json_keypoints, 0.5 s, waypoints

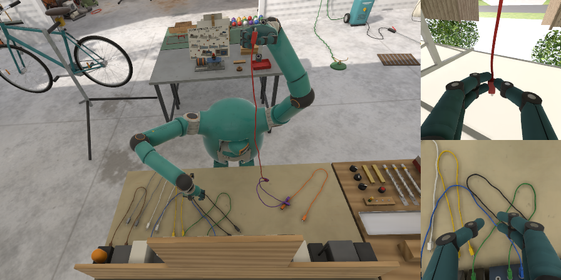R 420 -208 993, -22 6 -97, 2 100 6, 21, tips 0 -20 146, 12 18 147, -12 19 147. L 378 57 1760, 91 -34 26, 35 94 0, 5, tips 0 13 145, 12 -7 146, -12 -10 147. Base. Camera 974 -18 2038, -67 -9 -74, -2 99 -10
{"right": {"points": [446.4, -215.2, 1109.4, 419.5, -228.5, 991.4, 420.4, -187.1, 993.8], "thumb": [0.0, -20.1, 145.6], "index": [11.5, 18.4, 146.7], "middle": [-11.5, 18.5, 146.5]}, "left": {"points": [268.9, 97.0, 1729.2, 382.0, 68.4, 1760.2, 373.3, 45.1, 1760.2], "thumb": [0.0, 13.3, 144.7], "index": [11.5, -7.3, 145.8], "middle": [-11.5, -10.1, 146.6]}, "base": [0.0, 0.0, 0.000]}

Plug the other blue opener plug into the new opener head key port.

{"right": {"points": [446.3, -214.4, 1109.6, 419.4, -228.0, 991.6, 420.3, -186.5, 994.0], "index": [11.5, 17.7, 146.6], "middle": [-11.5, 18.7, 146.5]}, "left": {"points": [268.7, 98.2, 1729.3, 380.9, 67.2, 1760.3, 373.9, 48.4, 1760.3], "thumb": [0.0, -6.7, 134.8], "index": [11.5, 6.5, 139.0], "middle": [-11.5, 7.1, 138.5]}, "base": [-0.7, 72.3, 0.000]}
